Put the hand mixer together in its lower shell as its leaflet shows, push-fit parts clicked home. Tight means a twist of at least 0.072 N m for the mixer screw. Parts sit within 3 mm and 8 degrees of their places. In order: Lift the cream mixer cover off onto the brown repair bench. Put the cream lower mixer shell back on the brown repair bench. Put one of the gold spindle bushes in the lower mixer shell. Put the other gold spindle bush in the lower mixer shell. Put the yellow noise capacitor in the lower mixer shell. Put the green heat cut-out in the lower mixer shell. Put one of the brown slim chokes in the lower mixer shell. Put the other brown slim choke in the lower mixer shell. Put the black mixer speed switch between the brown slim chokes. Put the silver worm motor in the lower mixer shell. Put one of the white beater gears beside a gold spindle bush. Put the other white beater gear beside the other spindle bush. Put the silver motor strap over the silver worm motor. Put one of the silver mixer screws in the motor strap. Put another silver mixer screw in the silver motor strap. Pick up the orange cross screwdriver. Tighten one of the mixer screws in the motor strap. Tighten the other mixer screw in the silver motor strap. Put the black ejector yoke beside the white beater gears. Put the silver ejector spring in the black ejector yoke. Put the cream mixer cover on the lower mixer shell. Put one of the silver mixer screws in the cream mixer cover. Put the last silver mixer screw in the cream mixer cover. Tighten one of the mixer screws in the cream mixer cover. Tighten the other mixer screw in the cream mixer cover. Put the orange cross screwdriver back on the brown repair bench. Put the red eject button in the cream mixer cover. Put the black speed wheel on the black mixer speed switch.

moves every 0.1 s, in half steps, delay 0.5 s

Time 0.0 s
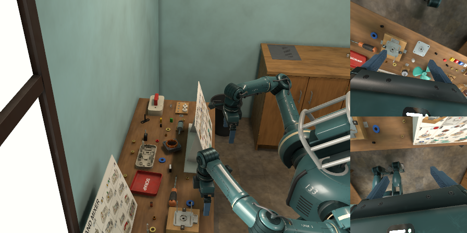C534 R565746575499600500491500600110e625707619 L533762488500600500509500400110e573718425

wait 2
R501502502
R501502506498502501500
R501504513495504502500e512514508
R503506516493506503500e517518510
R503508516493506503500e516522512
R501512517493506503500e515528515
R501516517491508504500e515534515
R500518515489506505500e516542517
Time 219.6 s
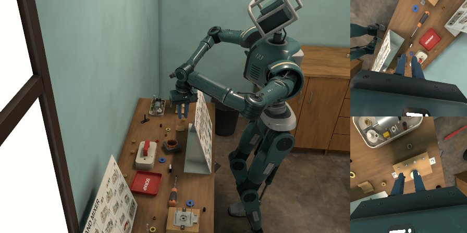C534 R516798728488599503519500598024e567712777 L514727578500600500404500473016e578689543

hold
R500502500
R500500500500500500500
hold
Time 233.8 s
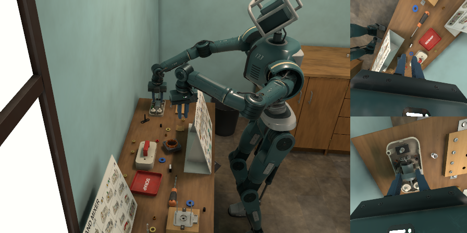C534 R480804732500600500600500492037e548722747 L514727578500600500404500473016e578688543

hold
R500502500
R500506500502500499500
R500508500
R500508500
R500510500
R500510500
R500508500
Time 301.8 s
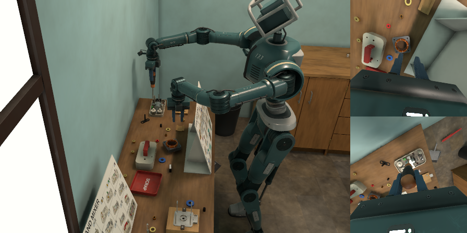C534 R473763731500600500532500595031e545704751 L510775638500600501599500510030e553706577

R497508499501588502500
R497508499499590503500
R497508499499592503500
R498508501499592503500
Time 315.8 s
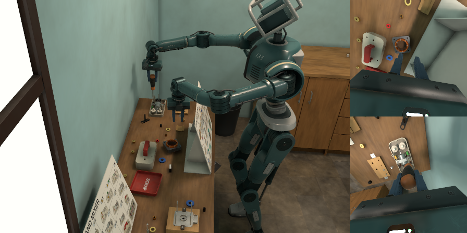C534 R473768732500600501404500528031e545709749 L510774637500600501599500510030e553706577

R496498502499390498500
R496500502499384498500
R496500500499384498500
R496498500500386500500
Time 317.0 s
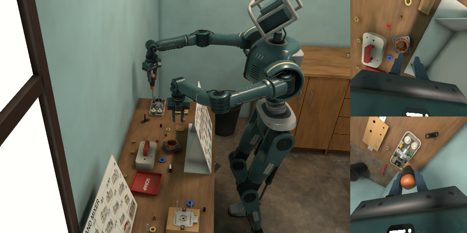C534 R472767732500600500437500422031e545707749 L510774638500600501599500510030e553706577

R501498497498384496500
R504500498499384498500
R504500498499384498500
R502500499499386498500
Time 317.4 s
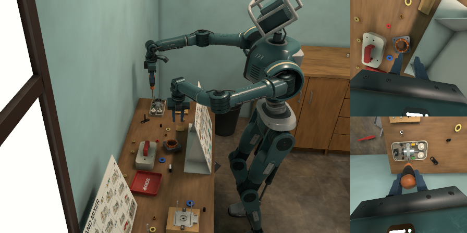C534 R472767731500600501521501402031e544706749 L510775638500600501599500510030e553706577

R502500499499386498500
R503500501501384497500
R503498503501384497500
R503498503499392498500
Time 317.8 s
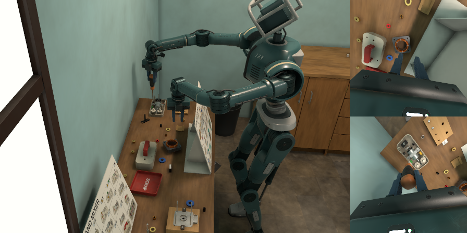C534 R472767730500600500589500455031e545706749 L510775638500600501599500510030e553706577

R503500501499434498500
hold
R499500498500496500500
hold
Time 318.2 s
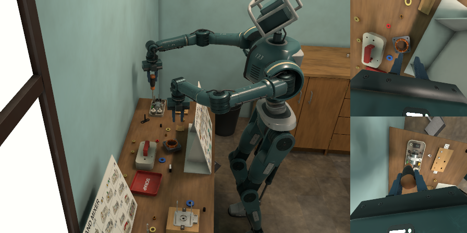C534 R473767730500600500592500540031e545706750 L510775638500600501599500510030e553706577

hold
R502508499
R502514499500508500500
R500512500501550502500
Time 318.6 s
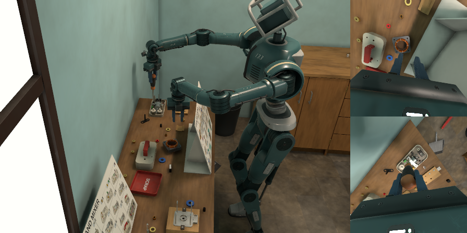C534 R473767731500600500560500580031e545706750 L510775638500600501599500510030e553706577

R497510499501594502500
R496508500501612502500
R496508502499616503500
R497508503499616503500
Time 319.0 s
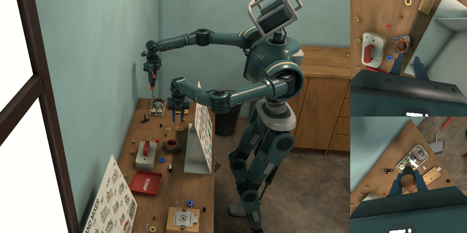C534 R473767730500600500559500581031e545706750 L510775638500600501599500510030e553706577

R497508503499616503500
R498508501501618502500
R499508503501618502500
R499508503501616502500
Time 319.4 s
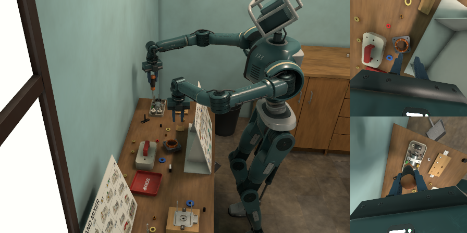C534 R473768730500600501594500534031e545706749 L510775637500600501599500510030e553706577

R500508504501616502500
R500508504501616502500
R500508504499618503500
R502508504501618502500
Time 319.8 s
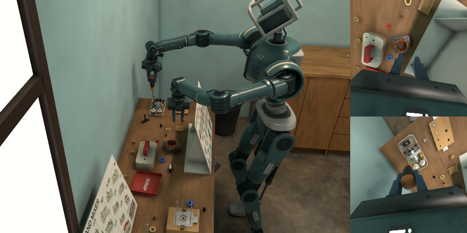C534 R472768730500600500586500449031e544707748 L510775637500600501599500510030e553706577

R502508504501616502500
R503508503501616502500
R503508503499618503500
R503508503499618503500
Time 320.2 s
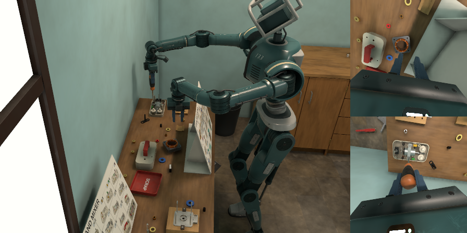C534 R472768731500600500515500401031e544707748 L510775637500600501599500510030e553706577

R503510501499616503500
R503510501501616502500
R504510500499616503500
R504510498499618503500
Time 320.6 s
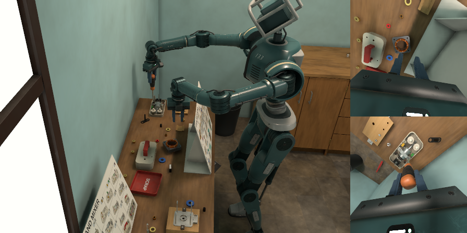C534 R472768732500600501432500426031e545708749 L510774637500600501599500510030e553706577

R502508499499610503500
R502502499500568500500
R500494500500516500500
R498492501499456498500
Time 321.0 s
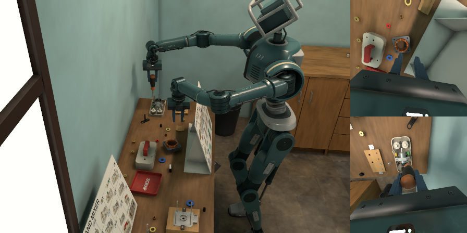C534 R473768732500600501400500506031e545708749 L510774637500600501599500510030e553706577

R499494503499408498500
R498498501499388498500
R496500502499384498500
R496500500499384498500
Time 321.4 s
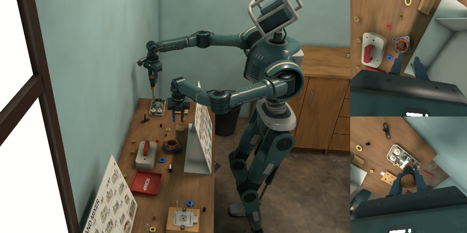C534 R473768732500600501429500571031e546709750 L510775637500600501599500510030e553706577

R496500500499384498500
R497498499499384498500
R497498499500386500500
R497500499500386500500
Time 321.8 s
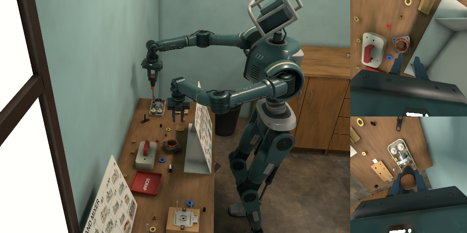C534 R473767732500600500402500521031e545708750 L510775638500600501599500510030e553706577

R499500498501384497500
R498498496501384497500
R498498496499384498500
R501500497499384498500
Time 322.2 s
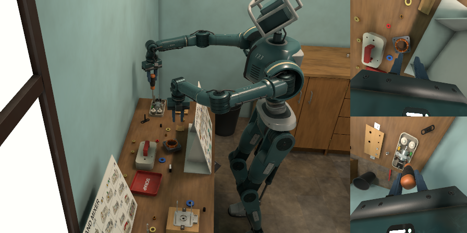C534 R472767732500600500422500438031e545707749 L510775638500600501599500510030e553706577

R503502497501384497500
R503500497501386497500
R503500497498386496500
R502500499498384496500
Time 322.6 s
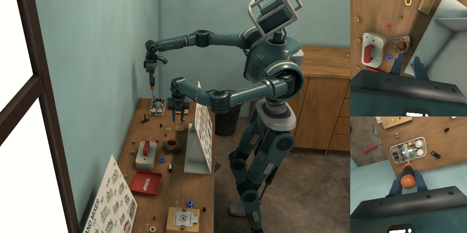C534 R472767731500600500499500400031e545707749 L510775638500600501599500510030e553706577

R502500499499384498500
R504498500499384498500
R505498502501384497500
R503500501501384497500
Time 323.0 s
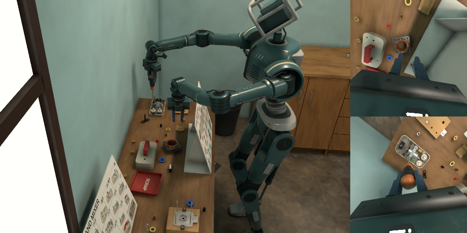C534 R472767730500600501577501436031e545706749 L510775638500600501599500510030e553706577

R503500501499394498500
R502500499499434498500
R500500500
R500498500500496500500
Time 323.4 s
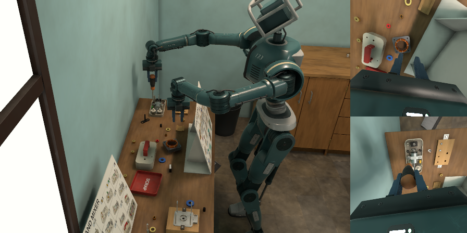C534 R473767730500600500598500519031e545706750 L510775638500600501599500510030e553706577

R500498500
hold
R500502500
R500508500
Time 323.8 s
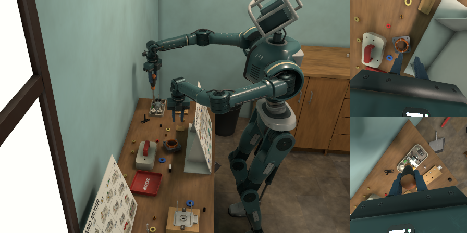C534 R473767731500600500561500579031e545706751 L510775638500600501599500510030e553706577

R498514501500508500500
R497510499501548502500
R497510499501592502500
R496508500501612502500
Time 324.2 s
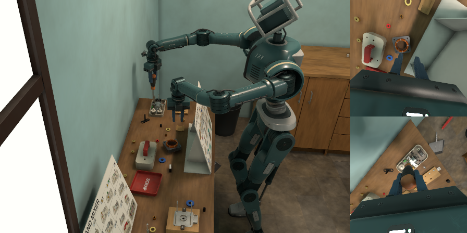C534 R473767731500600500559500581031e545706751 L510775638500600501599500510030e553706577

R496508502501616502500
R496508502502618504500
R496508502502616504500
R497508503502616504500
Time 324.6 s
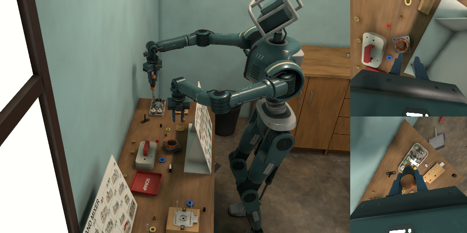C534 R473768730500600500578500563031e545706750 L510774637500600501599500510030e553706577

R497508503502618504500
R498508505499618503500
R498508505501616502500
R499508503501616502500
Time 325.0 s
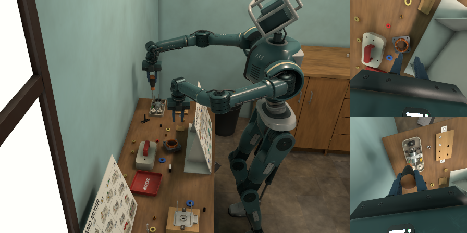C534 R472768730500600500598500480031e544707748 L510775637500600501599500510030e553706577

R502508504502616504500
R502508504502618504500
R500508504499618503500
R502508504501616502500
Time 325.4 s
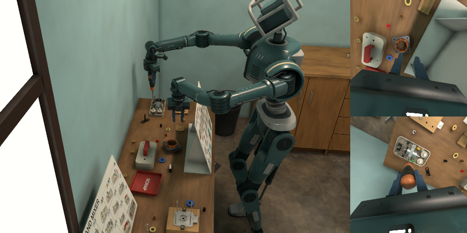C534 R472768731500600500546500411031e544707748 L510775637500600501599500510030e553706577

R503508503501616502500
R503508503501618502500
R503510501499616503500
R503510501501616502500
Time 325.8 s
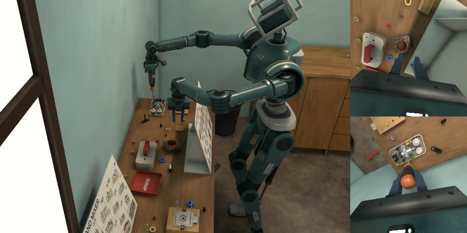C534 R472768732500600500460500408031e544708748 L510774638500600501599500510030e553706577

R504510498501616502500
R504510498499618503500
R504508500499610503500
R502502499499568503500
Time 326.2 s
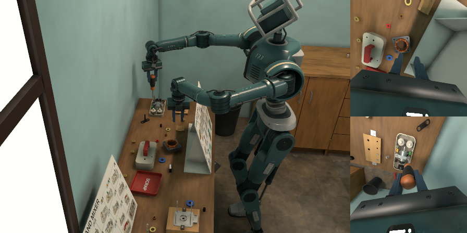C534 R472768732500600500404500473031e545708749 L510774637500600501599500510030e553706577

R500494500500516500500
R498492501499454498500
R498494501499406498500
R496498502499388498500
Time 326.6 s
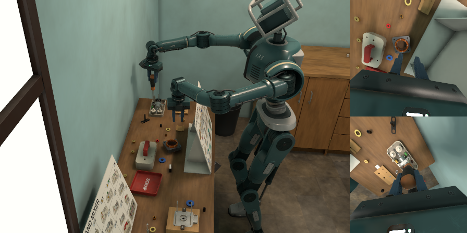C534 R473768732500600500418500557031e545709750 L510774637500600501599500510030e553706577

R496500502499386498500
R496500502499386498500
R497500499500386500500
R497498499500384500500
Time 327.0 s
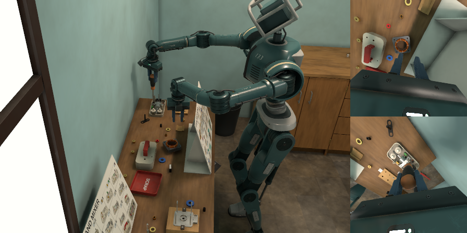C534 R473767732500600500414500551031e546709750 L510775638500600501599500510030e553706577

R497498499501384497500
R497500497501384497500
R498500496499384498500
R499498498499384498500
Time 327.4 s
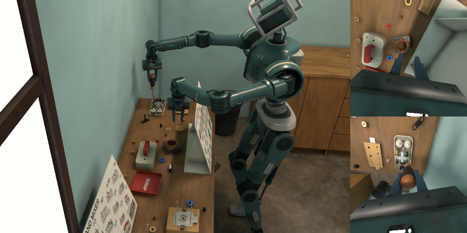C534 R472767732500600500406500467031e545708749 L510775638500600501599500510030e553706577

R499498498499384498500
R500500496499386498500
R500500496499386498500
R502500499501384497500
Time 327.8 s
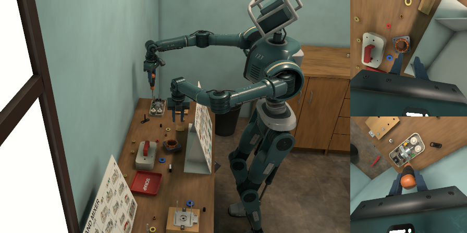C534 R472767732500600500466500406031e545707749 L510775637500600501599500510030e553706577

R504500498501384497500
R504500498499384498500
R504500498498384496500
R504500500500384496500
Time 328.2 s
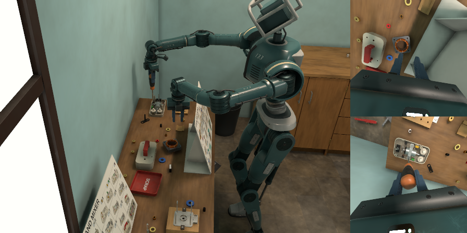C534 R472767731500600500551500414031e544707749 L510775638500600501599500510030e553706577

R504500500501384497500
R503500501499384498500
R503500501499394498500
R501498502499434498500
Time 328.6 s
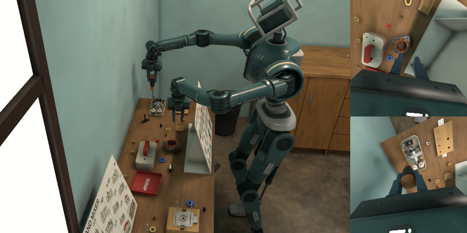C534 R472767730499600500599501486031e545707749 L510775638500600501599500510030e553706577

hold
hold
R502500499500500500500
hold
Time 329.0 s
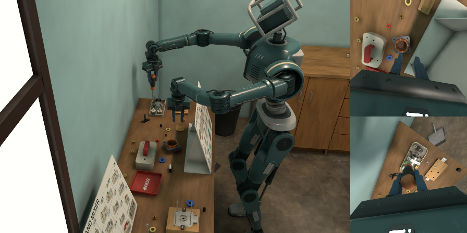C534 R473767731500600500574500567031e545706750 L510775638500600501599500510030e553706577

R500500500
R500502500
R499512498
R498520501500506500500
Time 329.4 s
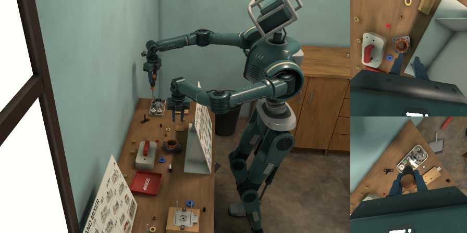C534 R473767731500600500559500580031e545706750 L510775638500600501599500510030e553706577

R497518499501538502500
R497516499501574502500
R496512500501582502500
R496510502499574503500
R498510501499566503500
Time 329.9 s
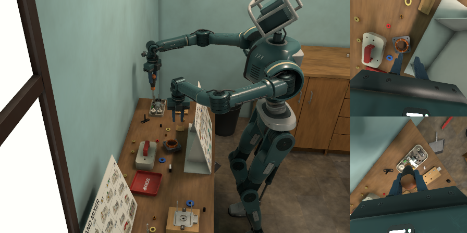C534 R473768731500600500559500580031e545707750 L510775638500600501599500510030e553706577

R498510501499564503500
R498508501501564502500
R498508501501564502500
R498508501501564502500
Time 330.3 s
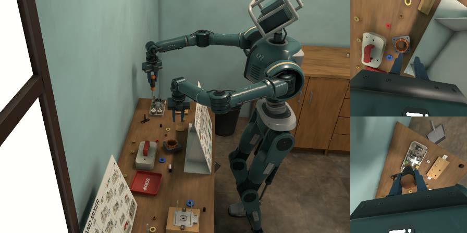C534 R473768730501600501588499548031e544707748 L510775637500600501599500510030e553706577

R498508501501564502500
R497510503501566502500
R497508503499566503500
R499508503501564502500
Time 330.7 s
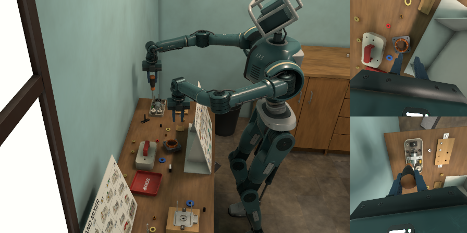C534 R472768730500600500600500500031e544707748 L510775637500600501599500510030e553706577

R499508503501564502500
R499508503501564502500
R499508503501564502500
R499510503501566502500
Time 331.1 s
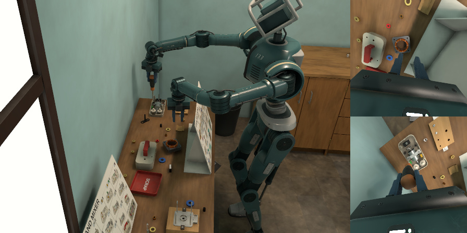C534 R472768730500600500588500453031e544707748 L510774637500600501599500510030e553706577

R499508503499566503500
R499508503499564503500
R498502501500494500500
hold
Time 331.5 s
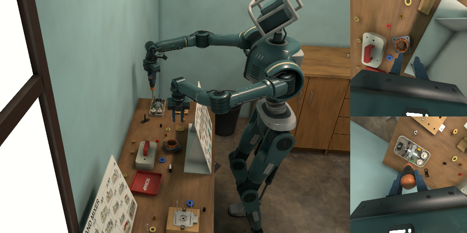C534 R472768731500600500556500417031e544707748 L510774637500600501599500510030e553706577

hold
hold
hold
R500488500 L500490500
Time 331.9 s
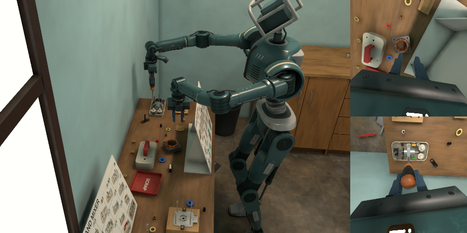C534 R472768731500600500511500401031e544708748 L510774637500600501599500510030e553706577

R504472500 L500478500
R524464496 L500464500
R549466492 L500454500
R575476491 L500446500
R595488489497502499500 L500444500497500499500
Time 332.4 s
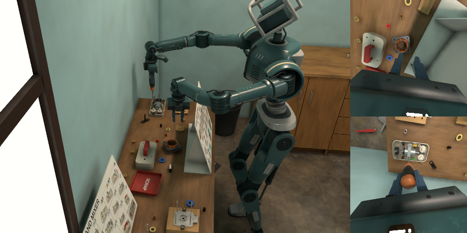C534 R472768731500600500525500403031e544708748 L510774638500600501599500510030e553706577

R599498487 L500456500
R587504488 L500472500
R561510490 L499488498
R537512495
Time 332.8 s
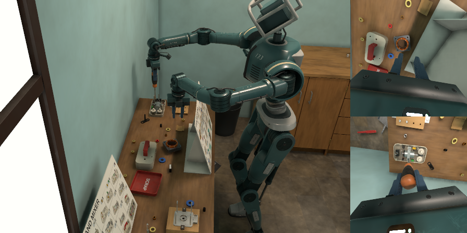C534 R477761730499600501525501403031e548705756 L509767637500600501599500510030e553703577

R517508499499500498500
hold
R500500500
hold
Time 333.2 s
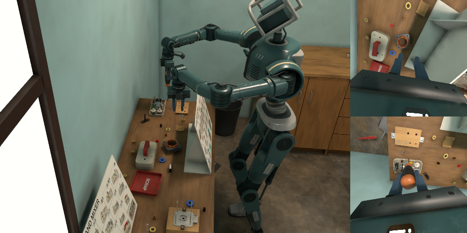C534 R497760728499600500525501403031e559706771 L510757638500600500599500510030e552698577

hold
B500499495
B500498485
B500497474
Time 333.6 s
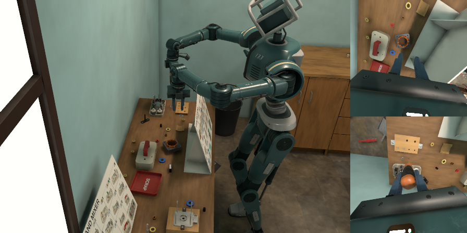C534 R502762727500600500525500403031e561706773 L509757637500600500599500510030e552698577

B501496464
B501495455
B501494446
B500493439
L501498502 B500492434
